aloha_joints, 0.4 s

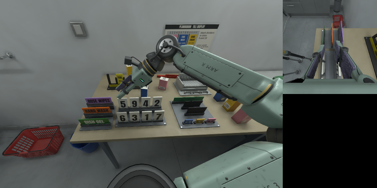R joints 80 110 -63 120 -25 69 -48, 561 92 190, -5 72 -70, 100 6 0, 30. Torso joints 595. Base. Camera 241 1 454, 76 1 -65, 1 -100 0
[1.394, 1.920, -1.103, 2.087, -0.443, 1.213, -0.846, 0.25, 0.595, 0.000, 0.000, 0.000]

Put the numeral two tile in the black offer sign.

[1.394, 1.919, -1.104, 2.087, -0.443, 1.213, -0.847, 0.25, 0.595, 0.020, -0.075, 0.001]
